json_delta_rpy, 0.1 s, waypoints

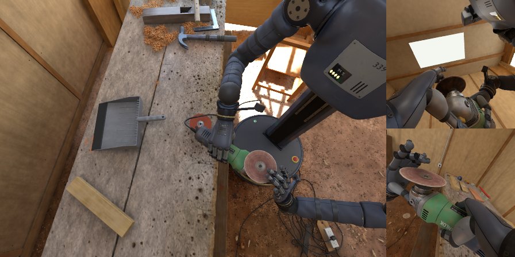R 461 -81 128, 10 35 -93, 85 46 26, 33, tips 25 24 122, 20 76 125, 3 66 124, -12 66 121, -27 77 109. L 423 35 178, 27 -94 22, 5 -21 -98, 96, tips 18 23 118, 25 -133 108, 4 -110 125, -13 -110 121, -36 -121 88. Camera 659 -17 793, -23 -31 -92, -77 63 -1

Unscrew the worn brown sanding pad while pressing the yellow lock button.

{"right": {"position": {"x": 0.0, "y": 0.1, "z": 6.0}, "rotation": {"roll": 0.2, "pitch": 0.8, "yaw": 0.7}, "grip": 0.19, "thumb": {"thumb_x": 0.1, "thumb_y": 48.9, "thumb_z": -25.9}, "index": {"index_x": 0.2, "index_y": -34.3, "index_z": -11.2}, "middle": {"middle_x": 0.9, "middle_y": -11.2, "middle_z": -4.7}, "ring": {"ring_x": 0.0, "ring_y": -1.8, "ring_z": -0.3}, "little": {"little_x": 0.0, "little_y": -1.5, "little_z": 0.0}}, "left": {"position": {"x": 0.0, "y": 0.1, "z": 0.0}, "rotation": {"roll": 0.0, "pitch": 1.0, "yaw": -4.5}, "thumb": {"thumb_x": -0.4, "thumb_y": -0.9, "thumb_z": 0.1}, "index": {"index_x": 0.1, "index_y": -0.1, "index_z": -0.1}, "middle": {"middle_x": 0.1, "middle_y": -0.1, "middle_z": -0.1}, "ring": {"ring_x": 0.0, "ring_y": -0.4, "ring_z": 0.2}, "little": {"little_x": -0.1, "little_y": -0.1, "little_z": -0.1}}}
